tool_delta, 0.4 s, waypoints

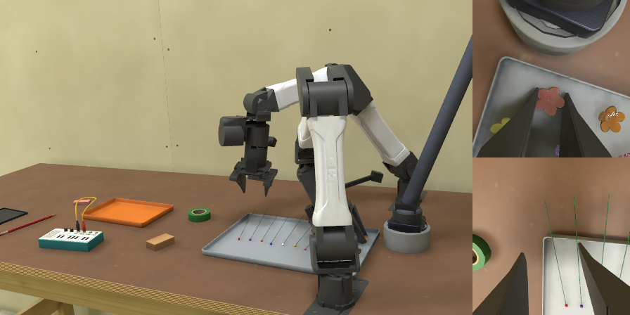R 29 406 1266, -12 99 10, 96 14 -22, 56. L 267 468 1072, 41 90 -14, -33 0 -94, 28. Camera 483, -1 24 97, 100 5 0

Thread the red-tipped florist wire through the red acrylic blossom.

R499499500500500501459 L500497495501500500498
